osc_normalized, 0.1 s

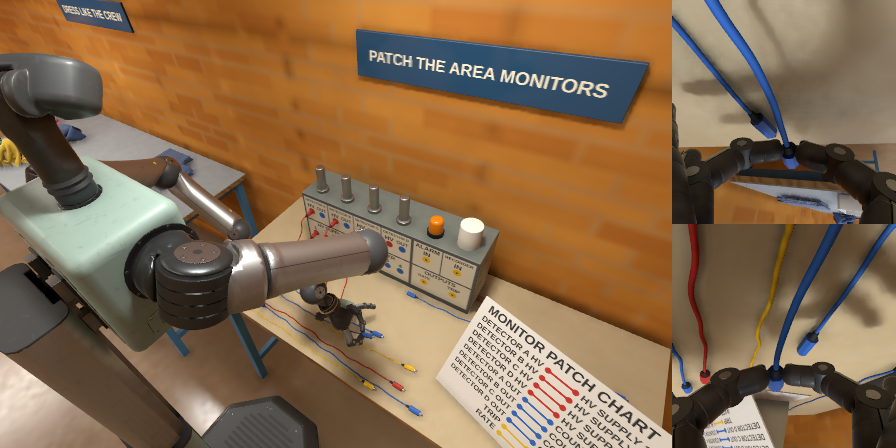R 425 -279 49, 25 -51 -82, 91 41 1, 8, tips 0 -20 130, 23 97 134, 0 6 132, -23 89 139. L 426 288 35, 33 47 -82, -89 45 -10, 8, tips 0 18 130, 23 -89 140, 0 -8 132, -23 -78 145. Base. Camera -61 -646 1071, 56 48 -68, 59 -80 -9

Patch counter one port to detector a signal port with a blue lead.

[-0.016, 0.043, 0.069, 0.002, -0.003, 0.080, 1.00, 0.000, 0.000, 0.000, 0.000, -0.015, 0.011, 0.000, -0.006, 0.000, 0.000, 0.000, 0.000, -0.019, -0.007, 0.069, 0.013, -0.007, -0.020, 1.00, 0.000, 0.019, 0.006, 0.000, 0.006, 0.002, 0.000, -0.025, 0.019, 0.000, -0.007, -0.003, 0.000, 0.000, 0.000]
